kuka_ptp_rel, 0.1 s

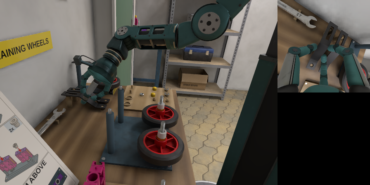R joints 53 26 57 50 -74 49, 485 -359 34, 44 -31 -84, -57 -82 0, 31, tips 0 -30 153, 18 11 152, -18 10 153. Torso joints 815. Base. Camera 615 217 329, -46 -78 -43, -87 49 4

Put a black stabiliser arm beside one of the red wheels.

PTP_REL {A1 0.00, A2 -0.57, A3 3.97, A4 -0.60, A5 -2.22, A6 2.64}
GRIP(15.9)
